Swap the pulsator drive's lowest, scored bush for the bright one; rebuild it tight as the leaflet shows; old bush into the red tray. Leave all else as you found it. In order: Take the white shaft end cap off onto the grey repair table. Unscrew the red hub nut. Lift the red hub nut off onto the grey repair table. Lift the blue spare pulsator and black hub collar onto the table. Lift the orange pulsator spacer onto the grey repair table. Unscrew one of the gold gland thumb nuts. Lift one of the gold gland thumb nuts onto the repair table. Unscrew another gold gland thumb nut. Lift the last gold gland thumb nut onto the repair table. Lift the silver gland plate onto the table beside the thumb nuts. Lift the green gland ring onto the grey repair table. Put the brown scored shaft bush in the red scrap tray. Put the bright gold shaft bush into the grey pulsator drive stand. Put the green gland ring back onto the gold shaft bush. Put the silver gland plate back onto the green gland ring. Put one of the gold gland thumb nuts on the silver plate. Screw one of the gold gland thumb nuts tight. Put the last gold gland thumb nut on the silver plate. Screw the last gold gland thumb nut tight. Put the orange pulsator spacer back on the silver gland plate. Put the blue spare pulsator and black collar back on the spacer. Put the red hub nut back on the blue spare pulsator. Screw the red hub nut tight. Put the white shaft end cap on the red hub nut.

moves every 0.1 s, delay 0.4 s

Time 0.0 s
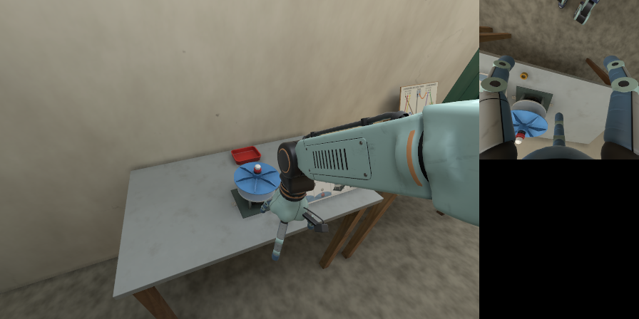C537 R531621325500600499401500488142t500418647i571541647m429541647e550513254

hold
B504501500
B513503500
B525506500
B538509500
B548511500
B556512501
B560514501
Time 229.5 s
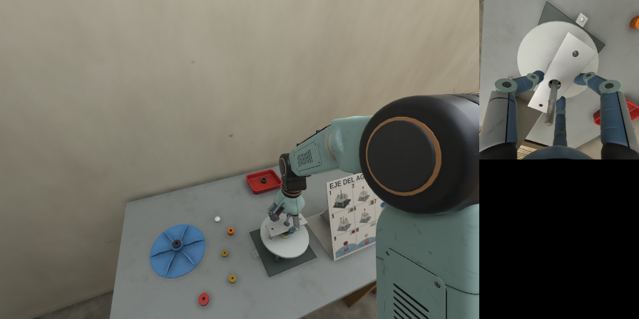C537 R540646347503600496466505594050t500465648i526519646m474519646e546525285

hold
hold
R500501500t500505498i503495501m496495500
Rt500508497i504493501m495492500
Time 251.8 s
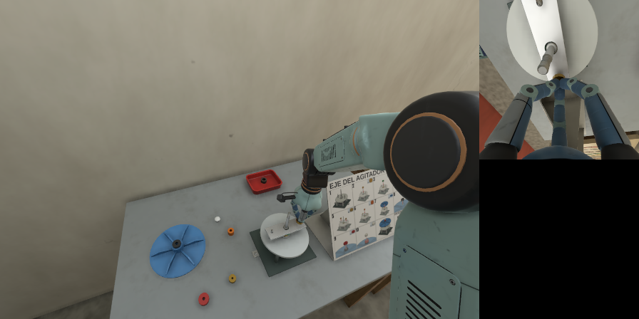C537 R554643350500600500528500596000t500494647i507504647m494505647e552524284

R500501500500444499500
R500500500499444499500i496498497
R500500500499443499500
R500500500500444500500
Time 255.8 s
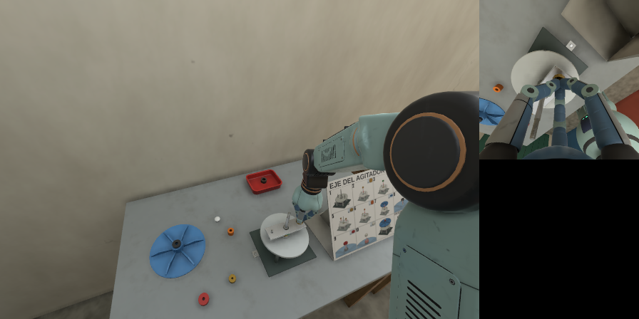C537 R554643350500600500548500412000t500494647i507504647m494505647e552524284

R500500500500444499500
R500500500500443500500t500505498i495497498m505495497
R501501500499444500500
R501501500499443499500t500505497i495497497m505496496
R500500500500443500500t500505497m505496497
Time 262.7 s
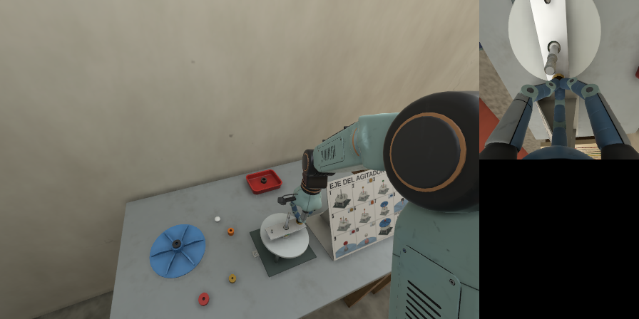C537 R554644350500600501518499598000t500494647i507504647m494505647e552524284

R500500500499444499500
R500500500499444499500
R500500500500444500500
R500500500500444500500
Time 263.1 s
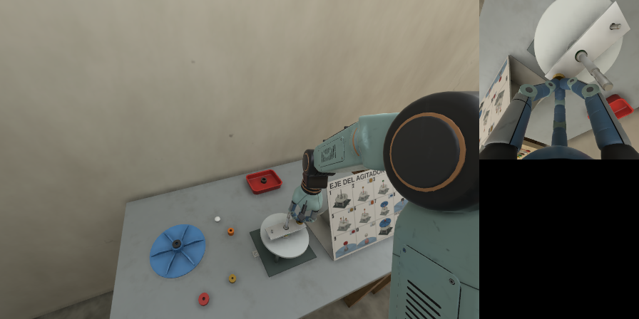C537 R554644350500600500438499578000t500494647i507504647m494505647e552524284

R500500500500443499500m504497497
R500500500500444499500
R500501500500451500500
R500505500500491500500
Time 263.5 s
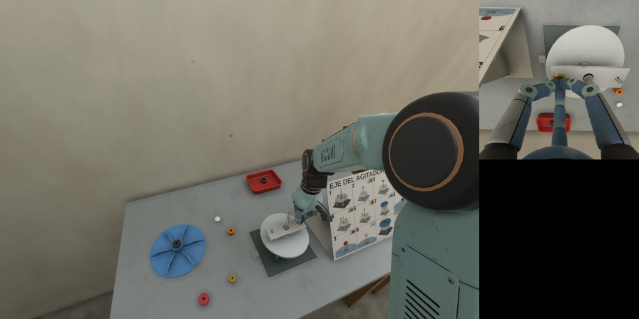C537 R554644350500600500400500506000t500494647i507504647m494505647e552524284

R500509500500532500500
R500507499500553500500t500505498i494496497m506495497
R500507499500558501500t500506497i492496496m507494496
R500507499500557501500t500507497
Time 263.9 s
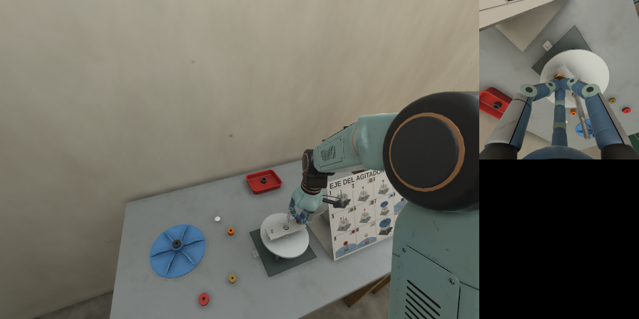C537 R554644350500600500427500432000t500494647i507505646m494505647e552524284

R500507500499558501500
R499507500499558501500
R499507500500558501500t500508497i492495496m508493496
R499507500500558501500
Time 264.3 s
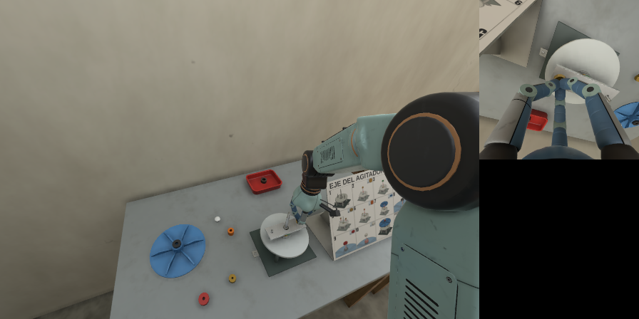C537 R554644350500600501401500488000t500494646i507504646m495505646e552525284

R499508500500559501500
R499508501500558501500
R499508501500557501500
R499508501500558501500
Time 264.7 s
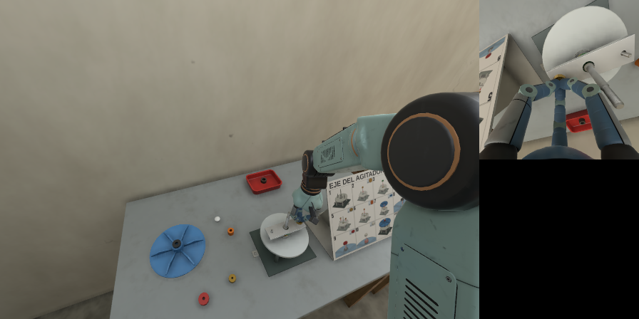C537 R554644350500600500425500566000t500494646i507504646m495505646e552525285

R499508501500558501500
R499508501500557501500
R500508501500558500500
R500508502500558500500
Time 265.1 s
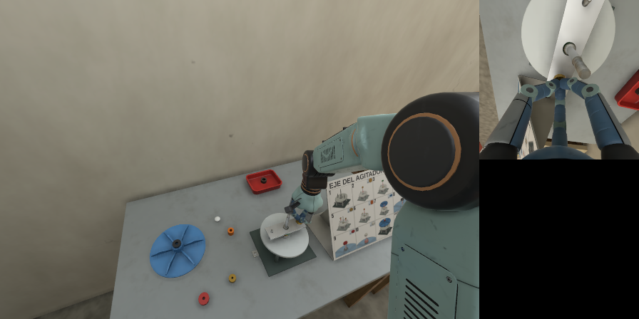C537 R554644350500600500500500600000t500494647i507504647m495505647e552525285

R500508502501558500500
R500508501501558500500
R500508501501558501500
R501508501500557501500
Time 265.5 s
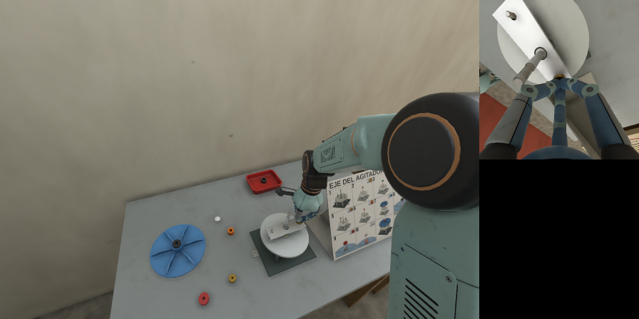C537 R554644350500600500575500566000t500494647i507504647m495505647e552525285

R501508501500558500500t500507497
R501508501500558500500
R501507501500554500500
R501503501500534500500
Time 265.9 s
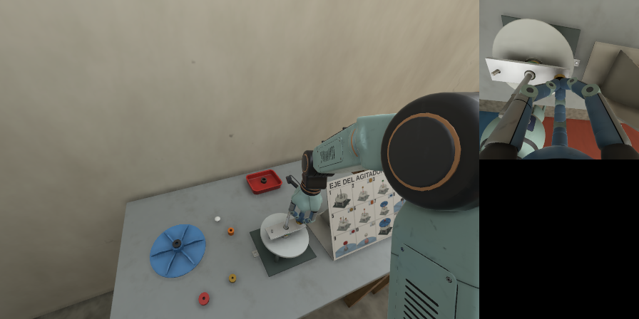C537 R554644350500600500599500487000t500495647i507504647m495505647e552525285

R501499500
R501498500500503500500
hold
R500500500
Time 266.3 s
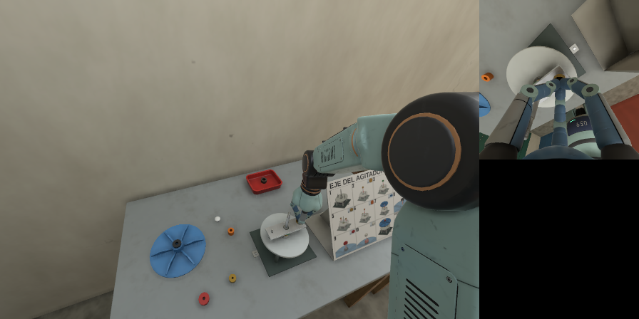C537 R554644350499600500557501418000t500495647i507504647m495505647e552525285

hold
R500500500500497499500
R500500500500477499500
R500500500500455500500
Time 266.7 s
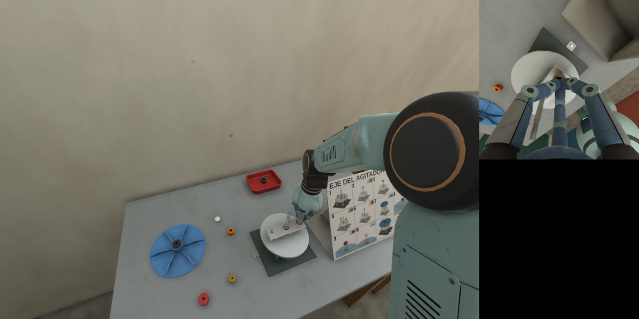C537 R554644350499600500548500412000t500494647i507504647m495505647e552524284

R500501500499445500500t500505498i495497498m505495497
R500500500499444499500
R500500500500444499500m505496497
R500500500500444500500t500505497
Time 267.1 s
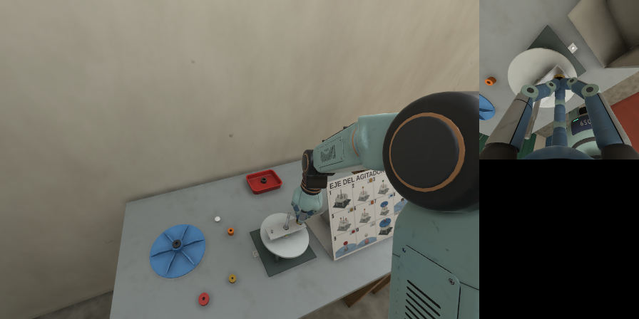C537 R554644350500600500567500426000t500494647i507504647m495505647e552524284

R500500500500443500500
R500500500500443500500
R500500500499443500500i495497497
R500501500499443499500m505496497
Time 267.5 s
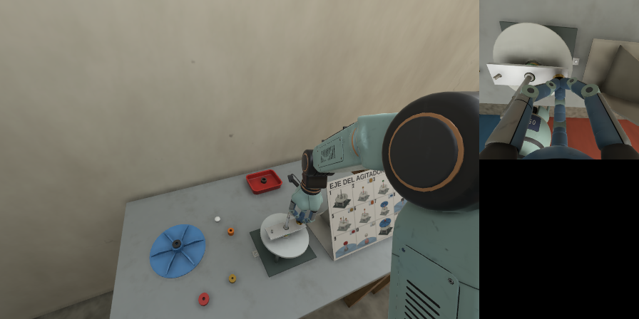C537 R554644350500600500600500501000t500494648i508504647m494505647e552524284

R500501500500443499500t500504498
R500500500500443500500
R500500500500443500500
R500500500500444500500
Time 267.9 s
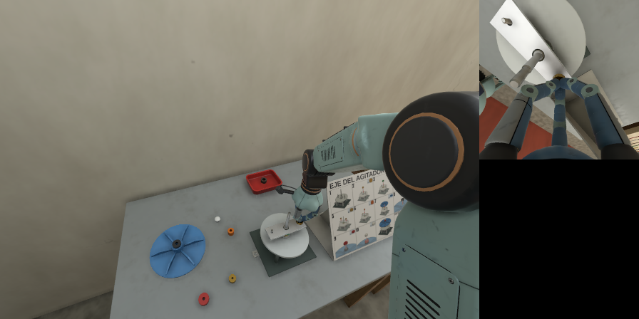C537 R554644350500600500566500576000t500494647i507504647m494505647e552524284

R500500500499443499500
R500500500499444499500
R500500500500443500500m504497497
R500500500500444500500
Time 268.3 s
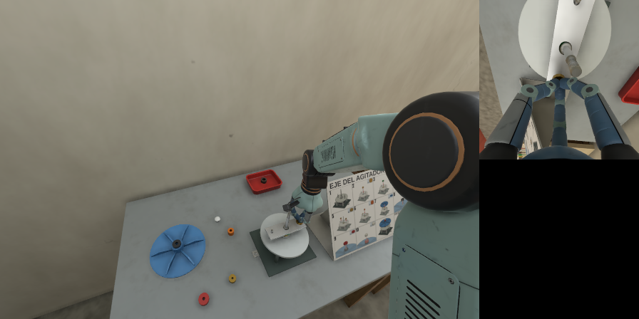C537 R554644350500600500486500599000t500494647i507504647m494505647e552524284

R500500500500444499500t500504497
R500500500500444499500
R500500500500443499500i495498497
R500500500500443500500t500504498
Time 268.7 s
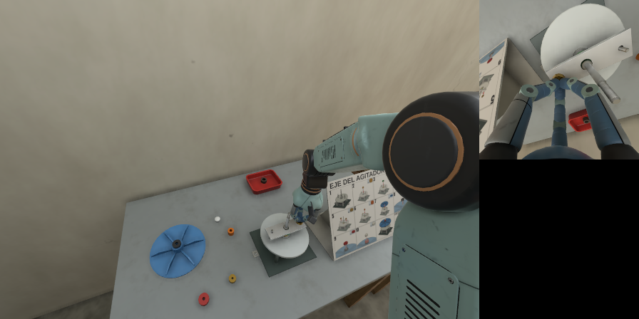C537 R554644350499600500416500555000t500494647i507504647m494505647e552524284

R500500500500444500500
R500501500500451499500
R500505500500491499500
R500509500500533500500
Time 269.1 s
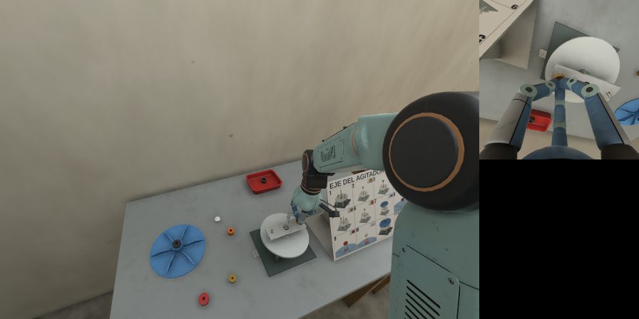C537 R554644350500600500403500474000t500493647i507504647m494505647e552524284

R501508500500552501500
R500508499500557501500t500507497i492496496m507495496
R500508499499558501500
R500508500499557501500m507494496
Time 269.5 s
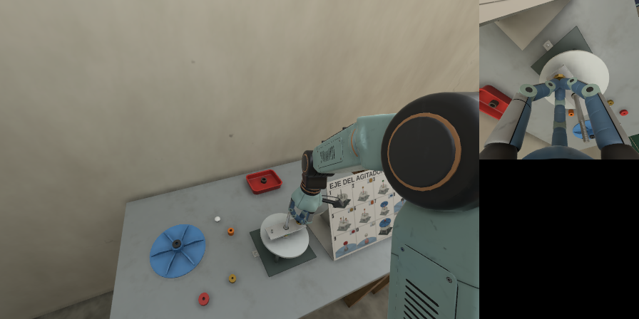C537 R554644350500600500419500441000t500494647i507504646m495505646e552525284

R499508500500558501500
R499507500500558500500t500507497
R499508500500558501500i492495496m508493496
R499508500500559501500
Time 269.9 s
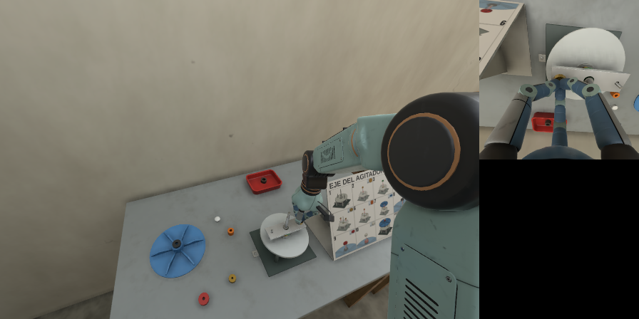C537 R554645350500600500402500519000t500494646i507504646m495506646e552525285

R499508500500558501500
R499508501500558501500t500508497
R499508501500558501500
R499508501500558501500
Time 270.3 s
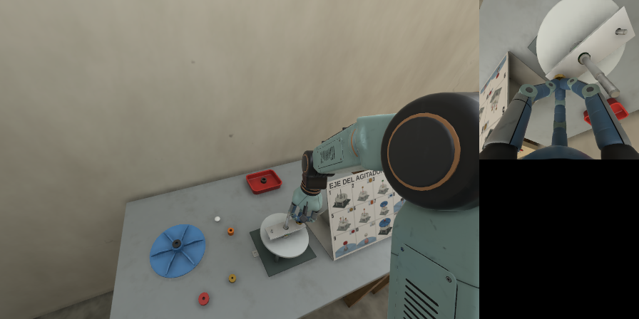C537 R554645350500600501449500586000t500494646i507504646m495505647e552525285

R499508501500558501500
R500508501500557501500
R500508501501558500500
R500508502501558500500
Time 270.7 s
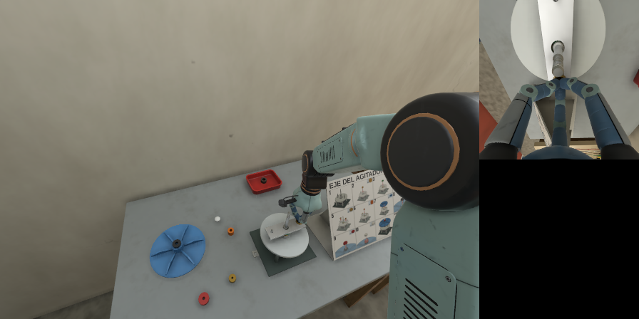C537 R554644350500600500532500595000t500494647i507504647m495505647e552525285

R500508502500558501500
R500508502500558501500
R501508501500558500500
R501508501500558500500
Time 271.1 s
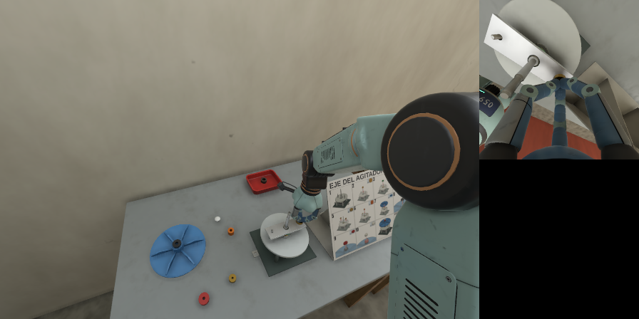C537 R554644350500600500592500539000t500494647i507504647m495505647e552525285

R501508501500558500500
R501507501500554500500
R501503501500535499500
R501499500
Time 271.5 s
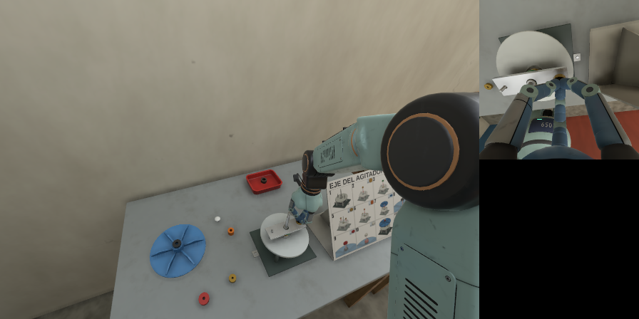C537 R554644350499600500590500456000t500494647i507504647m495505647e552525285

R501498500
hold
hold
hold
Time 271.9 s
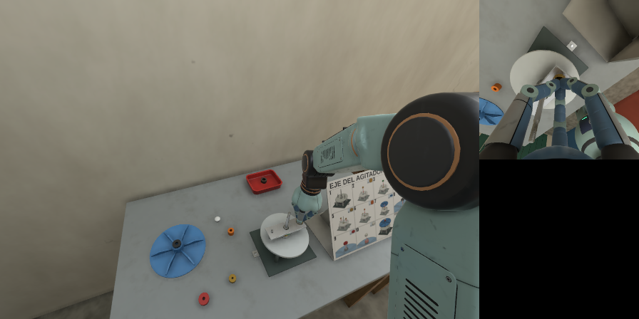C537 R554644350500600500548500413000t500494647i507504647m495505647e552525285

R500500501500476500500
R500500501500450500500
R500501500500441500500
R500501500500440500500t500505498i495497498m505495497
R500500500500440499500
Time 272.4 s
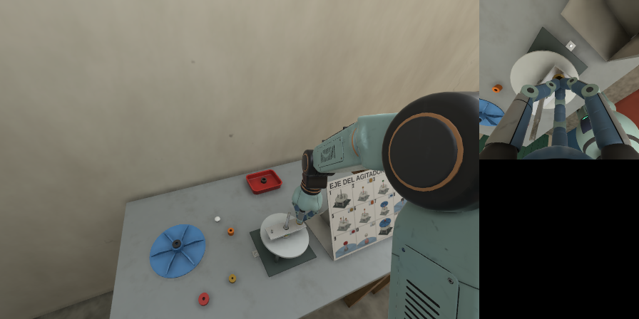C537 R554644350500600500548500412000t500494647i507504647m495505647e552524284

R500500500500440499500i495497497
R500500499499441500500t500505497m505496497
R500501500499449500500
R500505500500490500500
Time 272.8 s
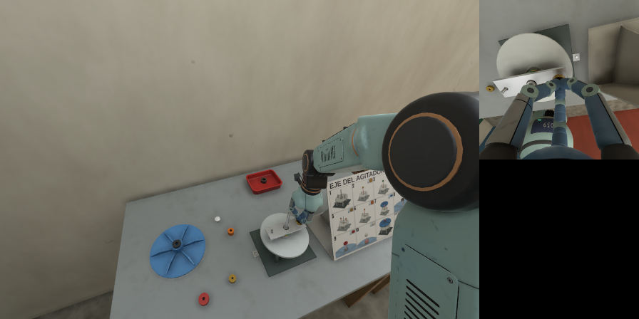C537 R554644350500600500597500474000t500494647i508504647m495505647e552524284

R500509500500535500500
R500508500500556500500t500506497i493496496m506495496
R500508500500561501500t500507497i491495496m507493496
R500508500500561501500
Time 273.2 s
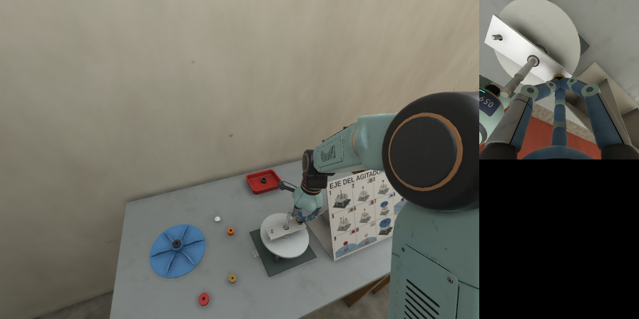C537 R554644350500600500583500556000t500494647i508504647m494505647e552525284

R499508501500561500500
R499508501500561500500
R499507500500557501500
R499503500500536501500
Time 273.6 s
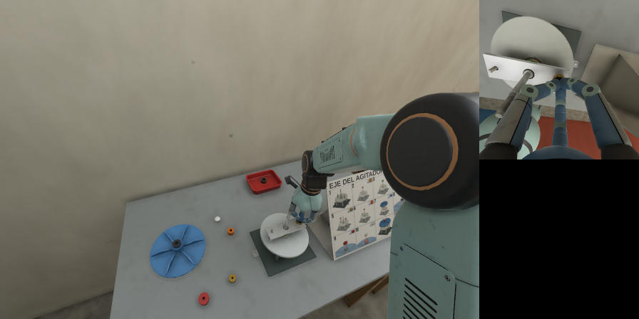C537 R554645350500600500600500492000t500495647i508504647m495506647e552525285

R499499500500515500500
R499498499
Ri492497496m506493496
Ri492496495m507493495
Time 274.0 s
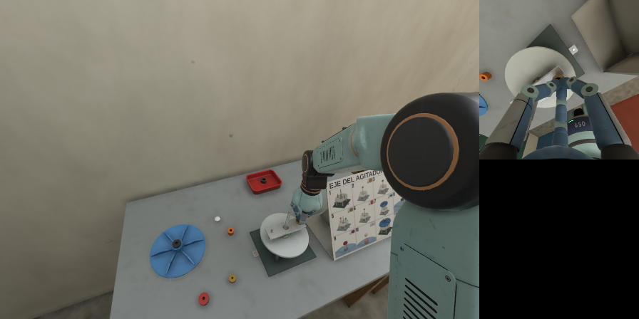C537 R554645351500600500559500419000t500495647i508503647m496507647e552525285

Ri491496495
R500499500i492496495
R500490500t500500498i498499497m501497497
R500478500t500487499i508506499m489503499
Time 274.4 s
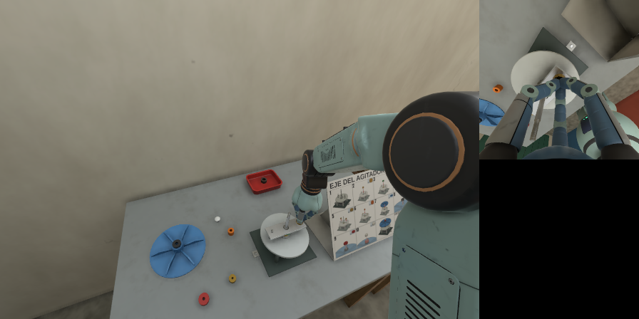C537 R554644350500600500548500412000t500494647i508504647m495506647e552524284

R499465499500498500500t500479500i515510500m482508500
R495457497500495500500t500481500i515510501m483509501
R485459491499486500500
R475470485499476500500
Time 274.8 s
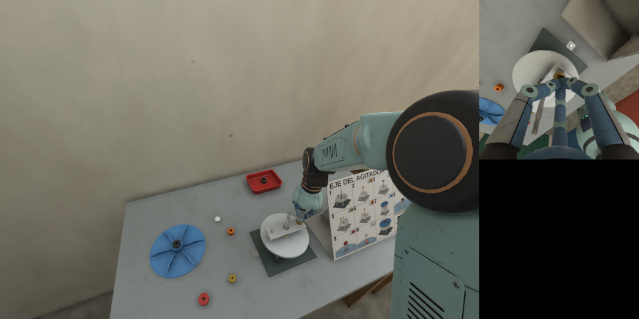C537 R554641350500600500548500412000t500493647i508504646m495505647e552524283

R465487479500466500500i502501500
R458501475500459500500
R455511474499457500500
R455515474499456500500
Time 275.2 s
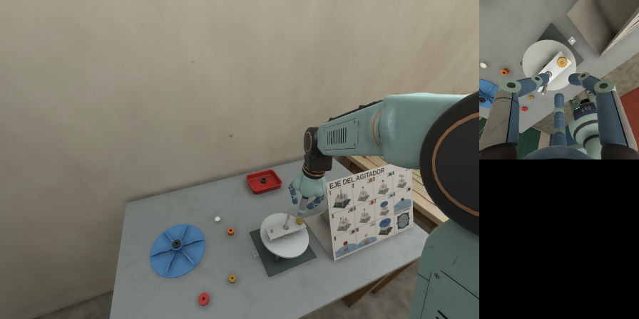C537 R549624348500600500560500420037t500473646i523513647m477513647e551519273

R455515474499456500500
R455515473499456501500
R455516473500457501500
R455517473500457501500
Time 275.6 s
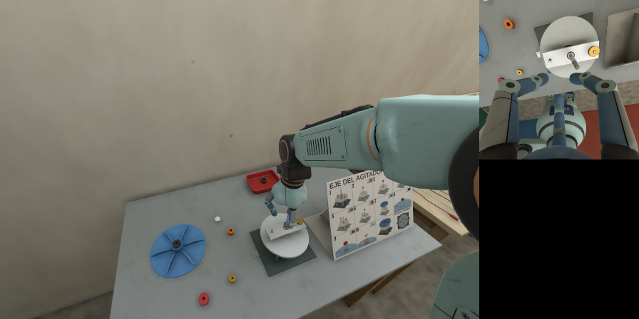C537 R532625337501600500595500469039t500472646i524514647m476514647e548516265

R457520474499458500500
R460526476499461500500
R467536481499468501500
R475544486499476501500
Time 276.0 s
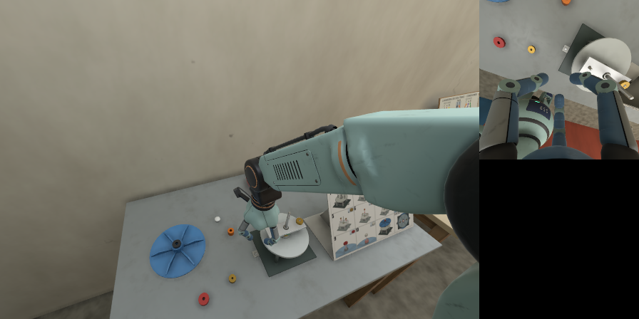C537 R512631325501600501594499534040t500472646i524514647m476514647e544515263

R485549492500486501500
R493551496500494501500
R498544499
R500536500500500501500
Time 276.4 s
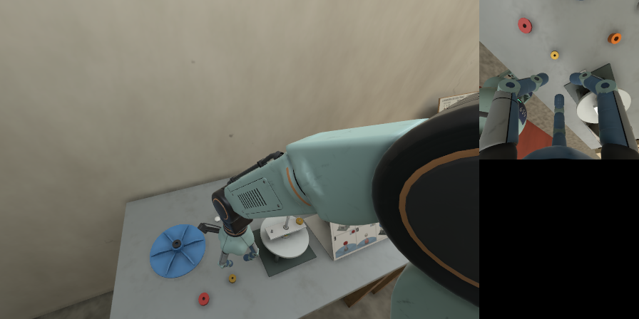C537 R497644315501600500563499577040t500472646i524514647m476514647e537518268

R501525500
R501516500
R500508500
hold
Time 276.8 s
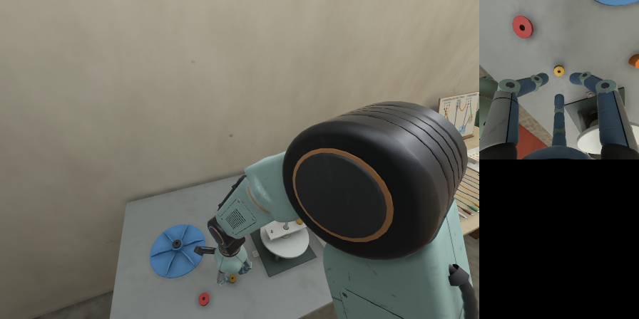C537 R494664314501600500556500583040t500472646i524514647m476514647e526526279

R500501500
hold
hold
hold
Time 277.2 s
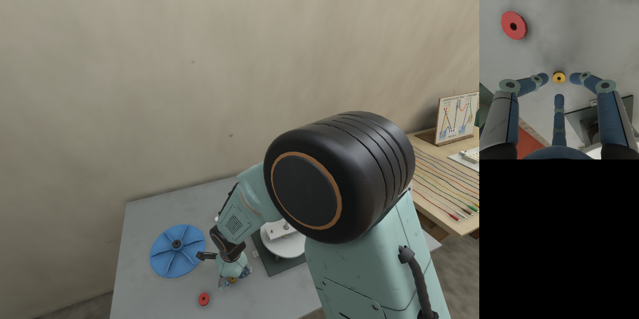C537 R494670314500600500556500583040t500472646i524514647m476514647e523530284

R500509500
R500518501
R500518501
R500513500
R500507500
R500502500
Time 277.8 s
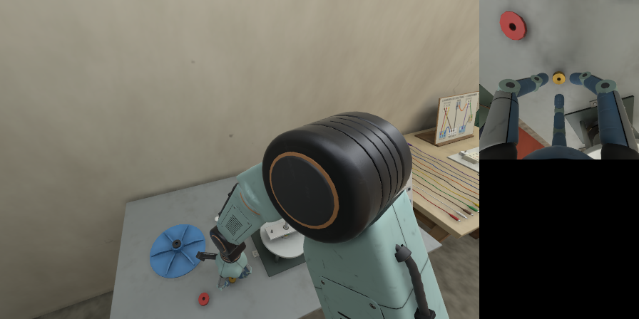C537 R494672314500600500556500583040t500472646i524514647m476514647e522531286

R500501500
hold
Rm499500500
hold
